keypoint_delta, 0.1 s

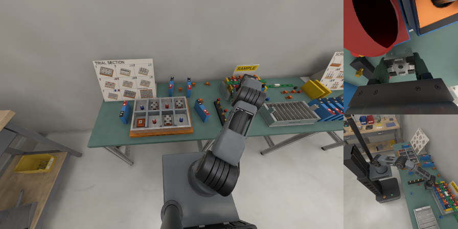R 482 666 588, 1 100 1, 99 -1 -12, 54. Base. Head -5 56. Camera 718, 0 83 56, 100 0 0

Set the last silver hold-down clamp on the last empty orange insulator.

R497448499510500499490500501 E500499
